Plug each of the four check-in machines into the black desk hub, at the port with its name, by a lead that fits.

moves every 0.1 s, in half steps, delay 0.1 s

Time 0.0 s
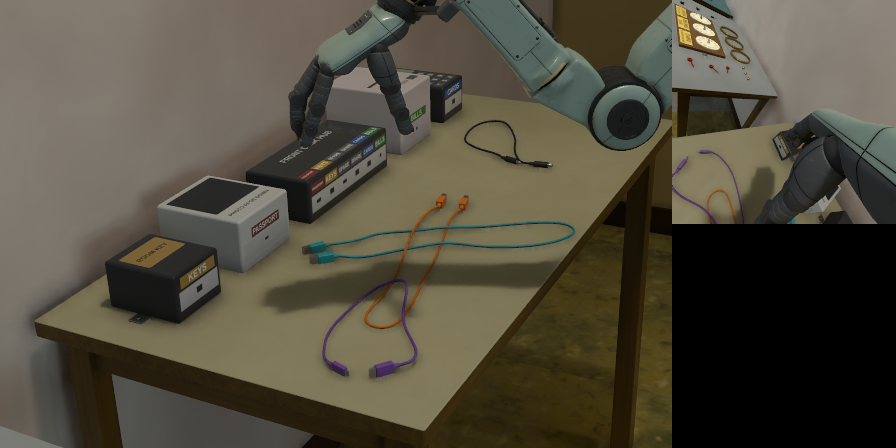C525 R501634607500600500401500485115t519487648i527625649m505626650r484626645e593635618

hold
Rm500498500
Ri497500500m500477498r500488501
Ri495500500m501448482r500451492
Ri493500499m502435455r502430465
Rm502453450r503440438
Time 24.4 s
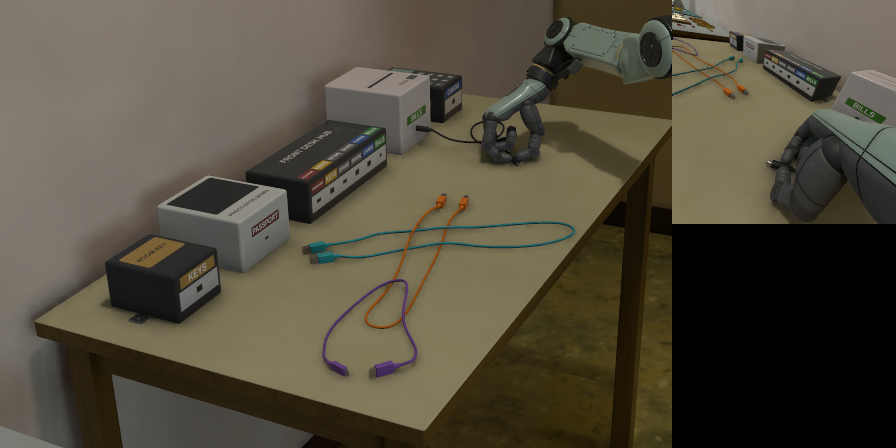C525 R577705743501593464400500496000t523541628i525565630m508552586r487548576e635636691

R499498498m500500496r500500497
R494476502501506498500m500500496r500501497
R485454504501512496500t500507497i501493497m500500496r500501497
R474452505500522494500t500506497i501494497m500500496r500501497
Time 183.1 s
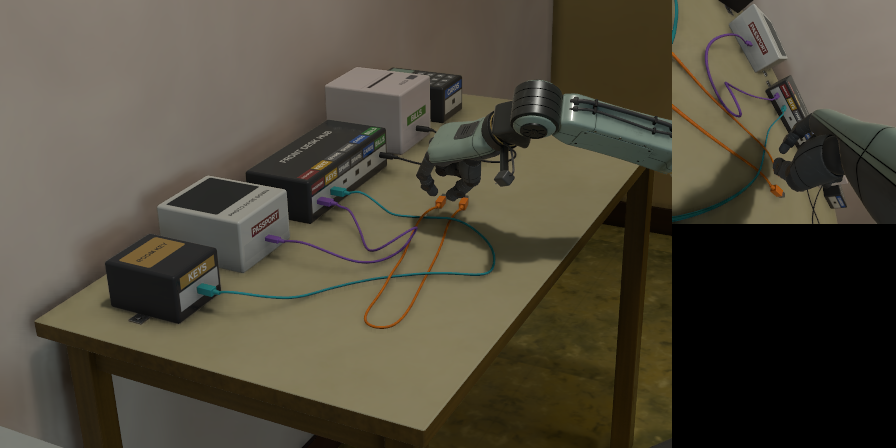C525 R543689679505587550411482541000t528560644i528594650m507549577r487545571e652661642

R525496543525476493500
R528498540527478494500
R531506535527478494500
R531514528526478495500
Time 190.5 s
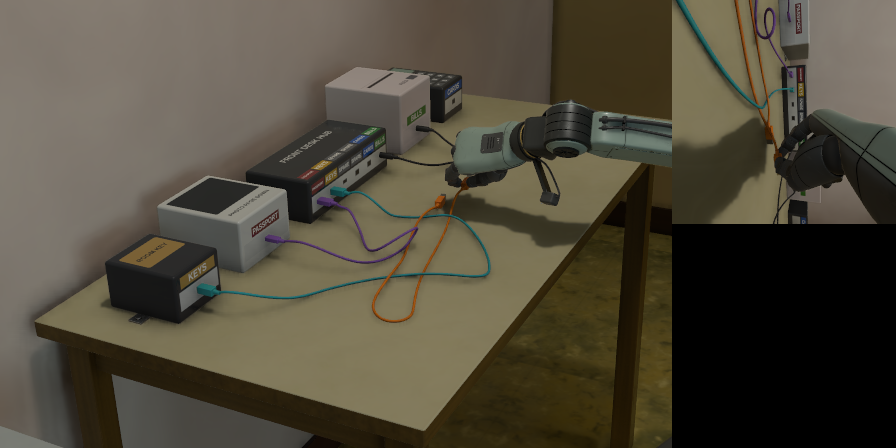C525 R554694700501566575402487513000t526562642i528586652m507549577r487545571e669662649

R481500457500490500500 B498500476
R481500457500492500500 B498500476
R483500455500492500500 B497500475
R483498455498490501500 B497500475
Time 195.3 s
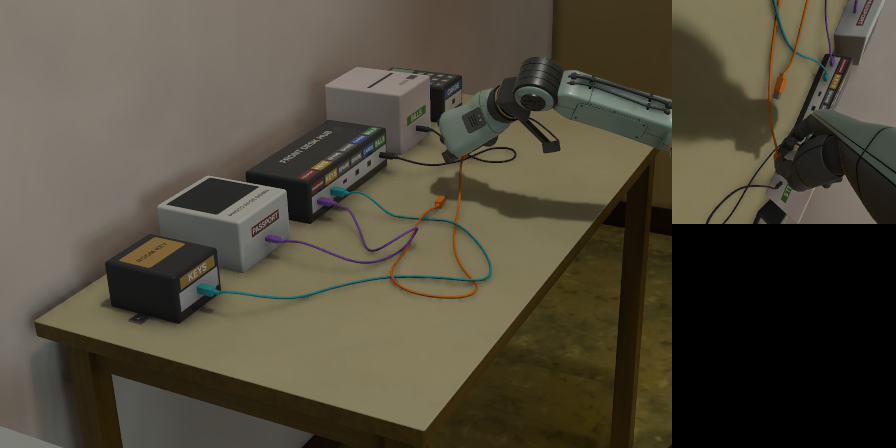C525 R554686728510546588408538490000t526562642i528586652m507549577r487545571e656661661

R508492571509484468500
R506488571509482468500
R506486571508482469500
R506486571508482469500
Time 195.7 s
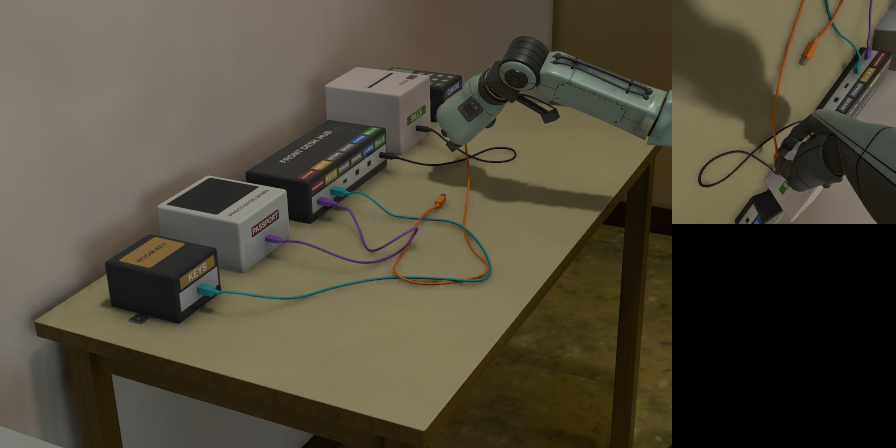C525 R556684742508539592420557483000t526562642i528586652m507549577r487545571e651660664

R506486571508480469500
R508488571508480469500
R512492569508480471500
R514496569506480471500
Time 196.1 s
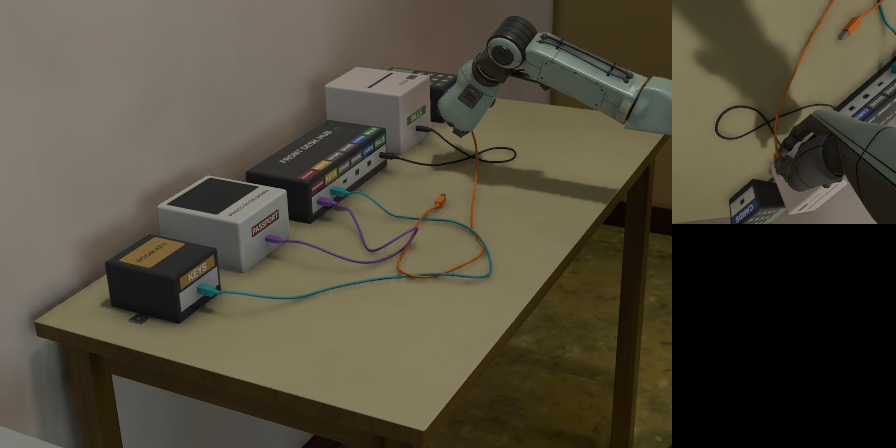C525 R558681760502532595442578475000t526562642i528586652m507549577r487545571e643657673

R514498569506480471500
R514502569506480469500
R518506568508478469500
R518510568506478471500
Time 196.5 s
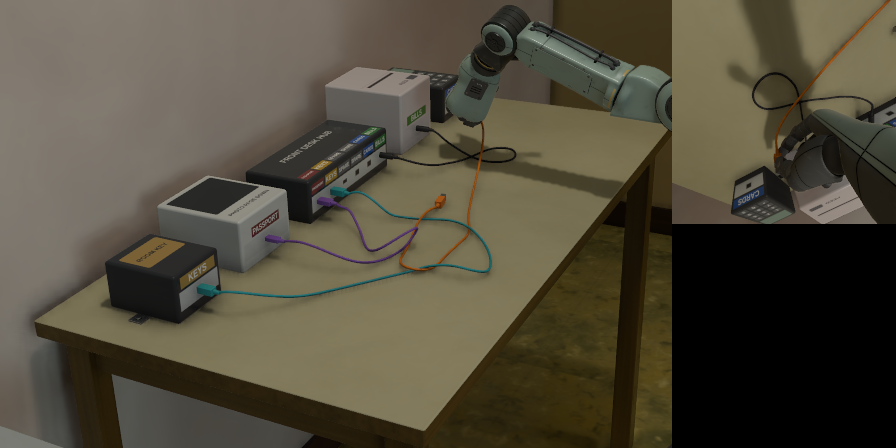C525 R561681774495528596463588472000t526562642i528586652m507549577r487545571e639655678

R520514567504478472500
R520516567504478472500
R520522567504478472500
R516526568504478472500
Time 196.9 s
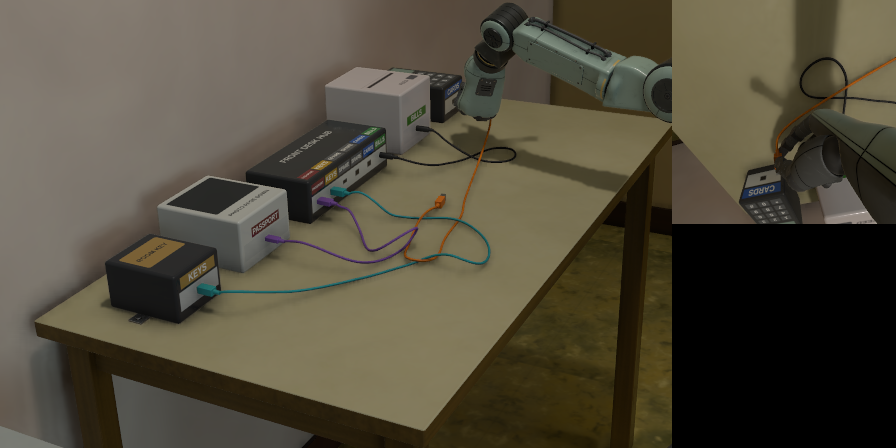C525 R565684789484527595489595471000t526562642i528586652m507549577r487545571e637652686

R508528564503480474500
R499528554503484480500
R490524536500490487500
R485518521500496494500
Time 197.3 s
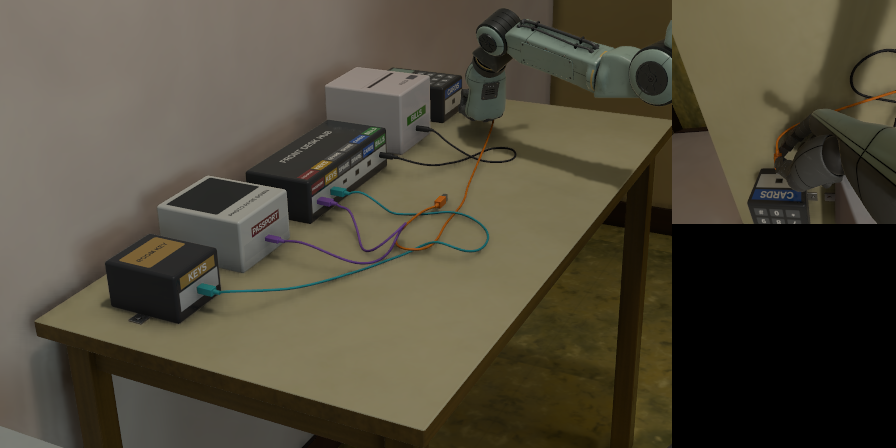C525 R565691803476529593510596473000t526562642i528586652m507549577r487545571e632646696

R488510510499498498500
hold
hold
hold
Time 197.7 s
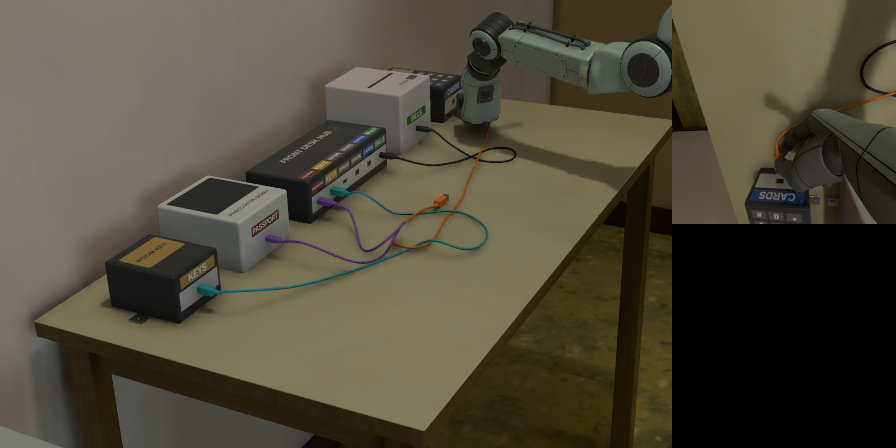C525 R564693804475529592512596473000t526562642i528586652m507549577r487545571e630645698

R497494505488498503500
R495490510478498504500
R495488512474498505500
R495490512476496505500
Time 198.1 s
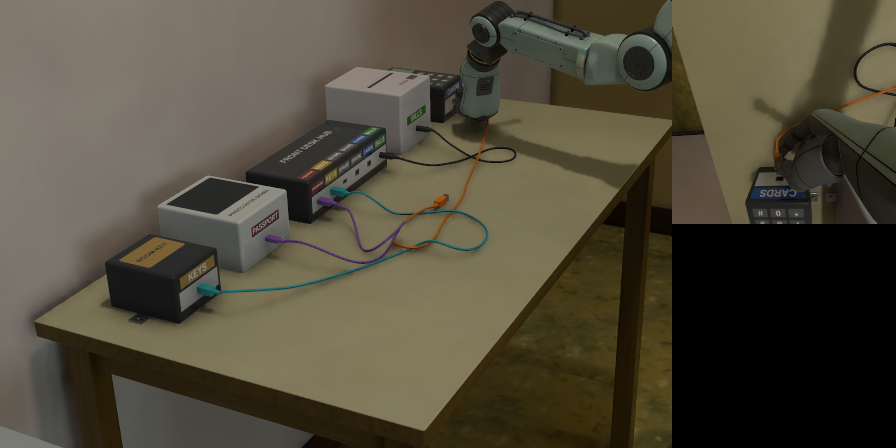C525 R563692805473538589510592463000t526562642i528587652m507549577r487545571e629643701

R494494508486496502500
R495498504
R494500502
R492498502
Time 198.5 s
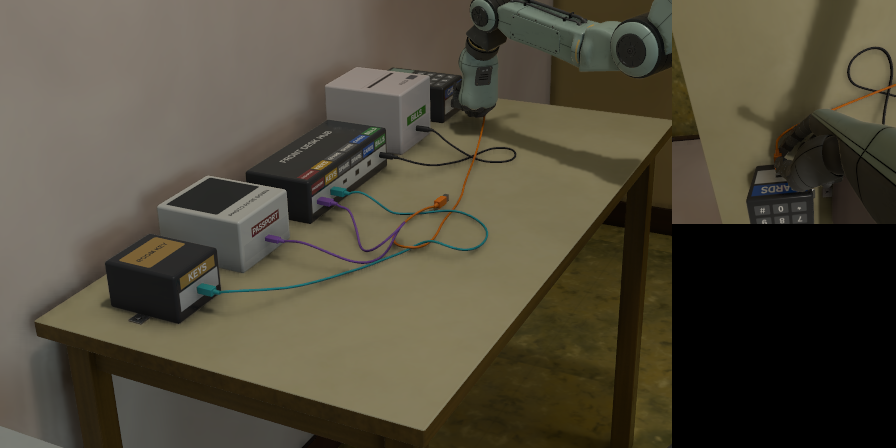C525 R562691807471545584509589455000t526562642i528586652m507549577r487545571e627639706

R493498504
R495500504
R495500504
R495498504
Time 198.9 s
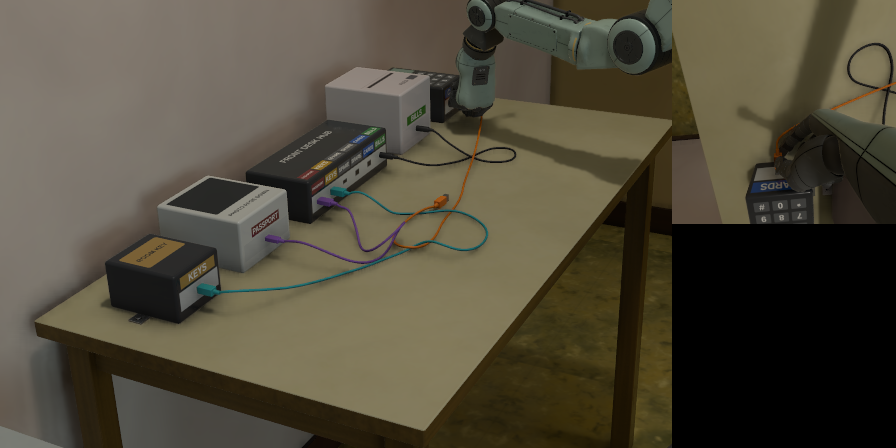C525 R561691807471545584509589455000t527563642i528587652m507549577r487545571e626638707

hold
R496500501
hold
Rt501496503
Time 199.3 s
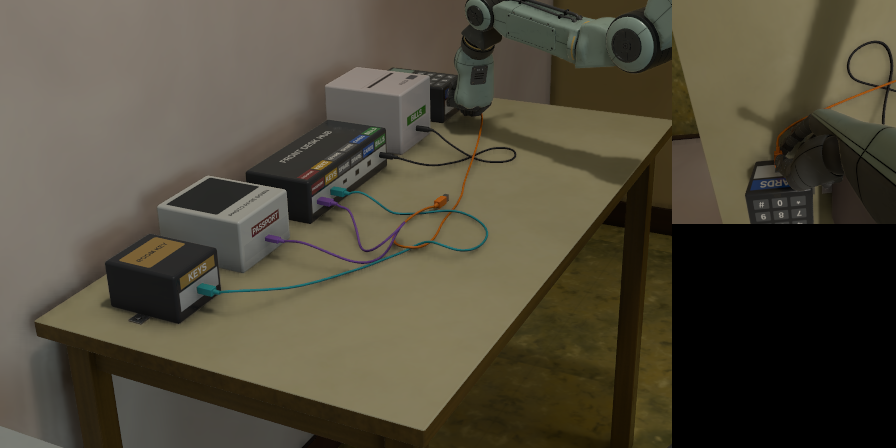C525 R560691808471545584509589455000t528565641i527587652m507549577r487545571e626637707

Rt501493504
Rt500491505
Rt499492504
Rt498494503
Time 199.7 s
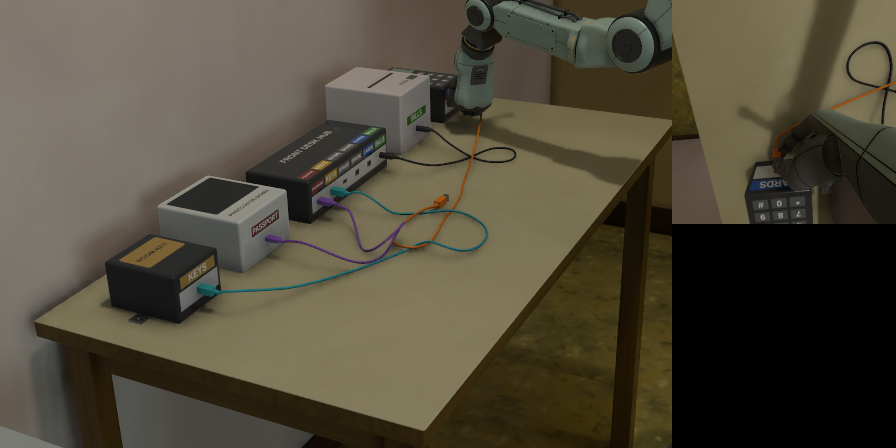C525 R560691807471545584509589455000t529560644i528585652m507549577r487545571e626637707

Rt497496501
R496500507
R494500508
R492500509499500502500
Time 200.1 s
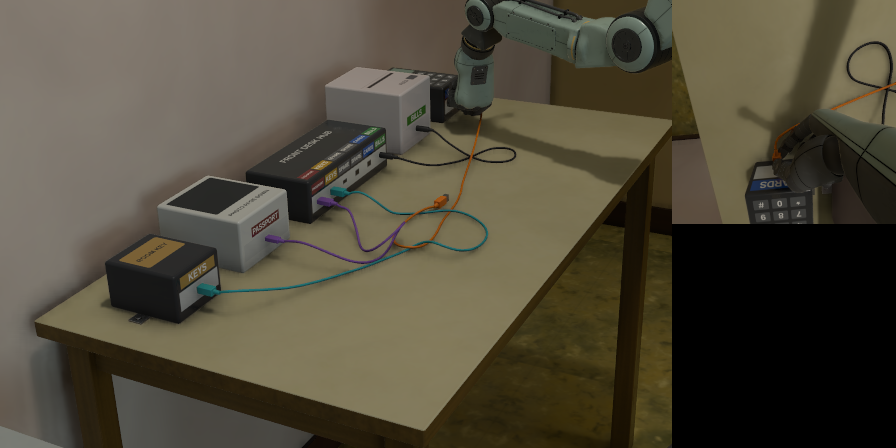C525 R560691808471545584509589455000t528558644i528583651m507549577r487545571e625637708

R490500509
R490498509
R488500510
R492500507
